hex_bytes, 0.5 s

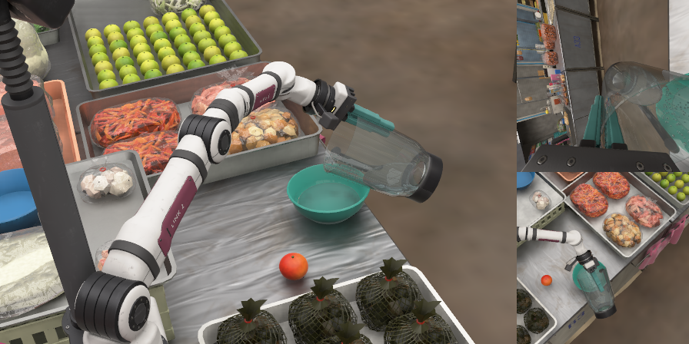R 173 801 1273, 82 56 10, -57 82 3, 5. Camera 1000, -5 57 82, 100 10 0

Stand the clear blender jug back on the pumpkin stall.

8787325196318928CDFFF
